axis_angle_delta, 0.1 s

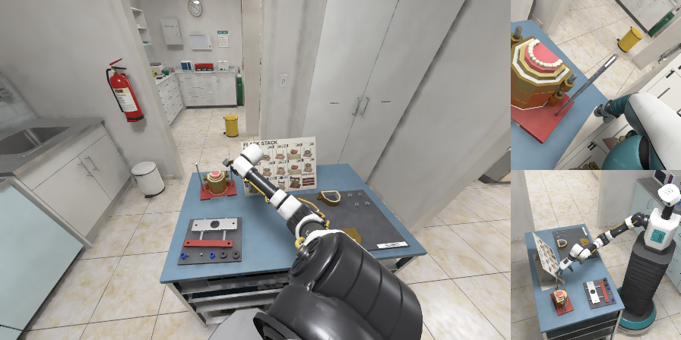R 508 -533 1002, 1 -1 -100, 85 -52 1, 96, tips 15 -10 124, 24 104 125, 6 105 125, -10 40 66, -22 39 60. Base. Head -51 38. Camera 50 -68 1558, 50 -61 -62, -77 -63 0

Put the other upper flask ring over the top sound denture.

position: -0.1 -0.2 -0.1; rotation: 0.85 -0.50 -0.14 0.1; thumb: 0.0 0.0 0.0; index: 0.0 0.1 0.0; ring: 0.0 0.0 0.0; little: 0.0 0.0 0.0
base: -0.6 -1.7 -5.4
